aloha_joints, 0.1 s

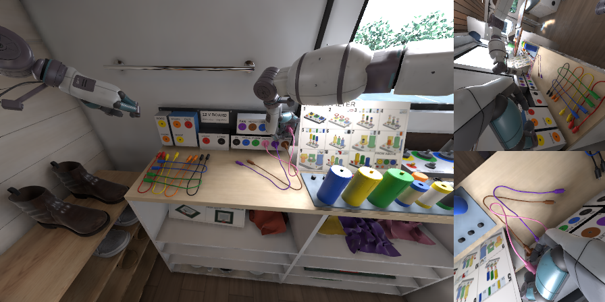R joints 147 32 -117 86 81 -85 -50, 865 -285 139, 30 -86 -42, 4 46 -89, 14, tips 25 34 133, 26 82 135, 8 54 96. L joints 129 74 -77 106 116 -57 -79, 756 336 255, 65 -6 -76, 8 100 0, 14, tips 24 -34 133, 26 -83 135, 9 -54 93. Torso joints 288. Base. Head 0 35. Camera 263 0 454, 81 0 -58, 0 -100 0
[2.256, 1.289, -1.337, 1.844, 2.024, -0.992, -1.386, 0.12, 0.024, -0.034, 0.133, 0.026, -0.083, 0.135, 0.009, -0.054, 0.093, 2.562, 0.559, -2.043, 1.499, 1.417, -1.487, -0.876, 0.12, 0.025, 0.034, 0.133, 0.026, 0.082, 0.135, 0.008, 0.054, 0.096, 0.288, 0.000, 0.000, 0.000, -0.002, 0.619]

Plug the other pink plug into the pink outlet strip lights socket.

[2.255, 1.290, -1.338, 1.844, 2.025, -0.991, -1.388, 0.12, 0.024, -0.034, 0.133, 0.026, -0.083, 0.135, 0.009, -0.054, 0.093, 2.577, 0.529, -2.050, 1.494, 1.439, -1.496, -0.854, 0.12, 0.025, 0.034, 0.133, 0.025, 0.082, 0.136, 0.008, 0.055, 0.099, 0.289, 0.000, 0.000, 0.000, -0.001, 0.620]
